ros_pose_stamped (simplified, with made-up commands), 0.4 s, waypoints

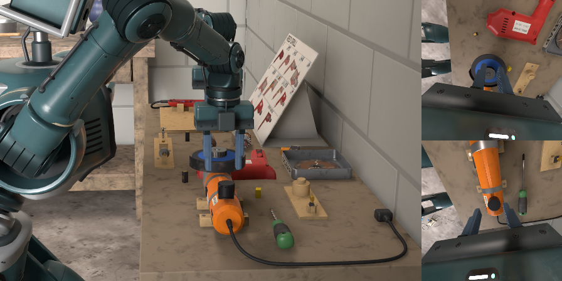R 383 -54 941, 1 0 -100, 99 11 1, 48. L 374 185 969, -1 1 -100, 100 5 -1, 24. Base. Camera 337 -1363 1367, 2 96 -28, 100 -1 1
right_pose: {position: {x: 0.3835, y: -0.0539, z: 0.9407}, orientation: {x: 0.668, y: 0.744, z: 0.004, w: 0.003}}
right_gripper: {position: 0.0483}
left_pose: {position: {x: 0.3740, y: 0.1853, z: 0.9687}, orientation: {x: -0.689, y: -0.725, z: 0.001, w: 0.005}}
left_gripper: {position: 0.0238}
base: {forward: 0.0000, left: 0.0000, turn_left: 0.000}

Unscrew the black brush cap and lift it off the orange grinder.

right_pose: {position: {x: 0.3835, y: -0.0597, z: 0.9377}, orientation: {x: 0.668, y: 0.744, z: 0.004, w: 0.003}}
left_pose: {position: {x: 0.3737, y: 0.1859, z: 0.9688}, orientation: {x: -0.689, y: -0.725, z: 0.001, w: 0.004}}
